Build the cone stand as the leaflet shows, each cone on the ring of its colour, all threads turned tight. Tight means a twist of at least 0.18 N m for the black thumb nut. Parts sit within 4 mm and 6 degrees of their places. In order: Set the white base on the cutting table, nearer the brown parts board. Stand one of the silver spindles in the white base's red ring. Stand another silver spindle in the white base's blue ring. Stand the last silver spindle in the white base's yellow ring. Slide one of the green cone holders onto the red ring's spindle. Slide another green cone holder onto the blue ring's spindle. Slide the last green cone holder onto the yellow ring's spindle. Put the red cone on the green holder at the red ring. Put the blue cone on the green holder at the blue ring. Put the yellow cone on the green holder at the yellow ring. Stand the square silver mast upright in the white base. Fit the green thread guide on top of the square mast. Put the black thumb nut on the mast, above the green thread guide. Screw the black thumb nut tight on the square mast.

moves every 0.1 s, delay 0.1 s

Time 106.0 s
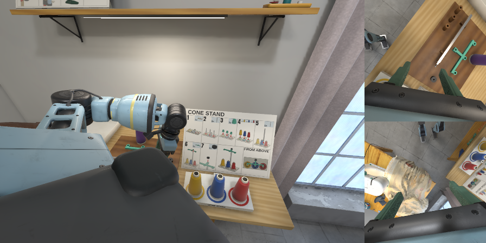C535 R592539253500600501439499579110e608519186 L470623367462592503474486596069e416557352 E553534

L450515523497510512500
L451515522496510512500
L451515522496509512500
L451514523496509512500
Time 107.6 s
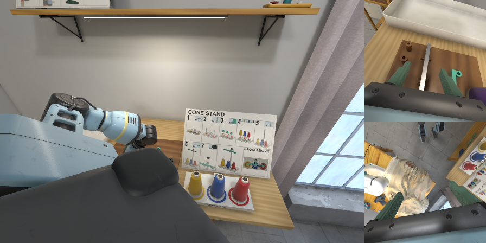C535 R592539253500600501439500579110e608519186 L420645389426567509512500599069e413560349 E553534

L499525502e511511504
L500522501
L501513501
hold
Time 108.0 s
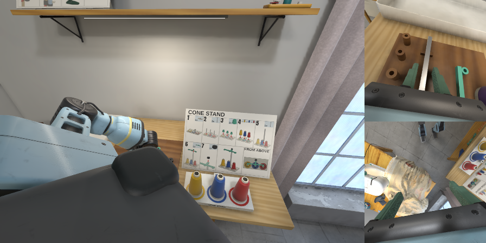C535 R592539253500600501439500579110e608519186 L420654390426567510513500599033e417565351 E553534

hold
hold
L500500500500500499467
hold
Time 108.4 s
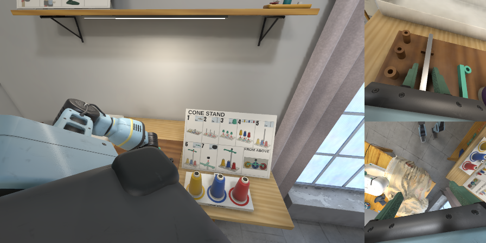C535 R592539253500600501439500579110e608520186 L420656390426567510513500599033e418565351 E553534

hold
hold
hold
hold
L501497500
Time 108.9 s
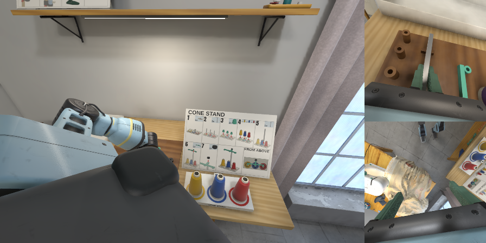C535 R592539253500600501439500579110e608520186 L420656390427567510513500599011e417565351 E553534

L503484499500500497500
L509470498499500492500
L524468494498500487500
L541475490498500483500
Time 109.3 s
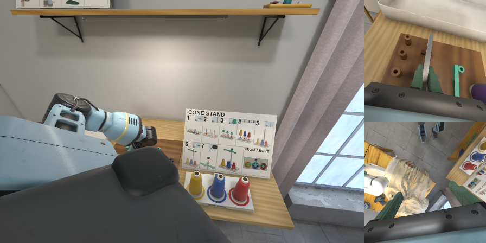C535 R592539253500600501439500579110e608520186 L423647389432573509513500599011e414560350 E553534

L551482487497500481500
L553486487497499480500
L553487487497499480500
L554486487497500480500
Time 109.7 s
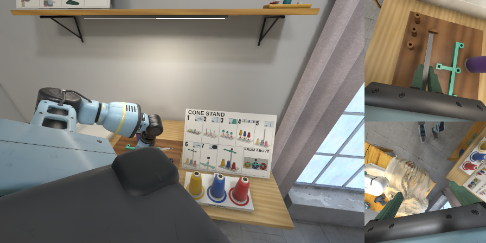C535 R592539253500600500439500579110e608520186 L444640384455589506513499599011e410555348 E553534

L554485486497500480500
L555485486497500480500
L555485486497500481500
L555485487497500480500
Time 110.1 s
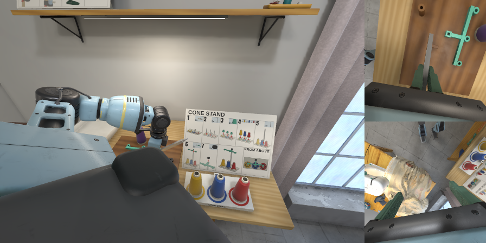C535 R592539253500600500439500579110e608520186 L468634378483598502513500599011e410554348 E553534

L553485487497500480500
L553484486498500480500
L555483486498500480500
L555483486497500480500
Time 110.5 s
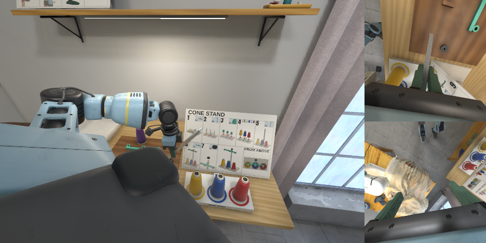C535 R592539253500600500439500579110e608520186 L491627372512599499513499599011e413555350 E553534

L553483487497500481500
L553482487497500481500
L554481487497500480500e514503507
L553482486497500480500e515504507
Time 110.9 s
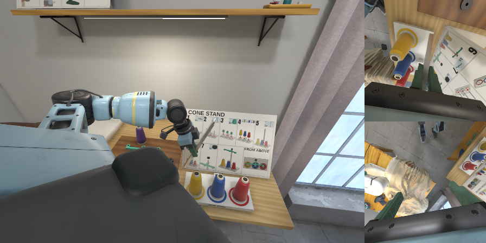C535 R592539253500600500439500579110e608520186 L514619367539592495513500599011e418558352 E553534

L553482486498500480500
L550486486498500481500
L533503492498500486500
L515520497499500492500
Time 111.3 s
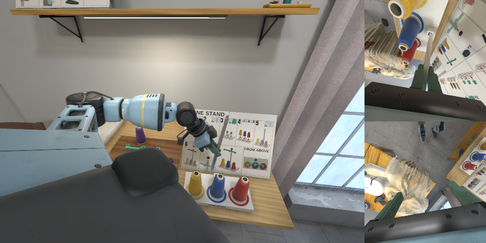C535 R592539253500600501439500579110e608519186 L536613361563577492513500599011e425561355 E553534

L503519499
L500508500500500499500
hold
hold
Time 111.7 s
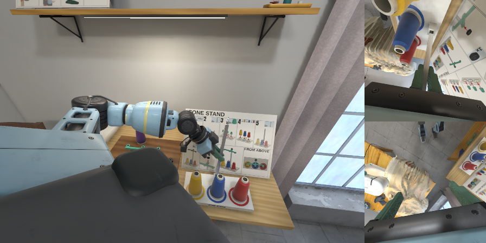C535 R592539253500600501439500579110e608519186 L538619361567574491513500599011e427564355 E553534

L499504500
L499508500
L501509500
L503507500
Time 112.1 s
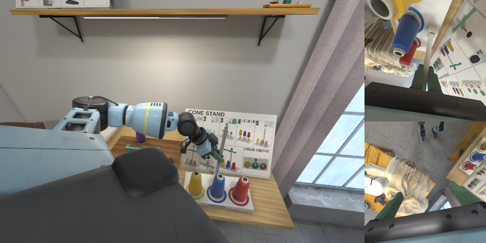C535 R592539253500600501439500579110e608519186 L538621360566574491513500599011e427564355 E553534

L502507500
L499506500
L498504500
hold
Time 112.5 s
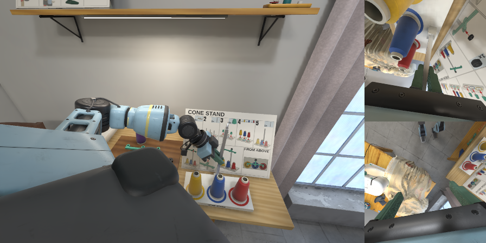C535 R592539253500600501439500579110e608519186 L538624361567574491513500599011e428565355 E553534

hold
hold
L500506500
L500512500
L499514500
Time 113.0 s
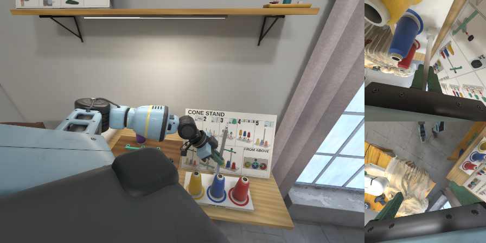C535 R592539253500600501439500579110e608519186 L538625361567574491513500599011e428566355 E553534

L499511500
L500506500
hold
L500501500500500501500
